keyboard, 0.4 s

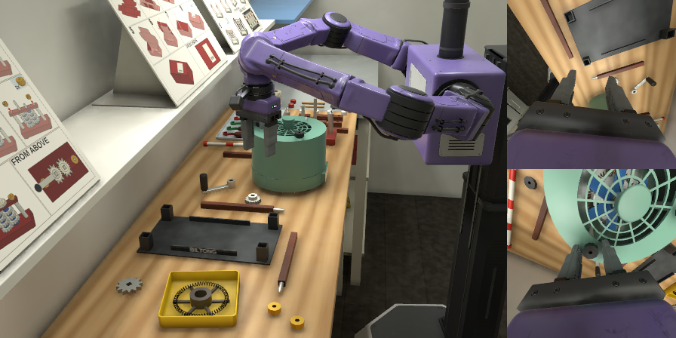R 0 525 1493, 0 100 0, 53 0 -85, 38. L -2 472 1167, 0 100 0, -75 0 66, 55. Base. Camera 704, -1 41 91, 100 3 0

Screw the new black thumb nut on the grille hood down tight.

R> w1 q41
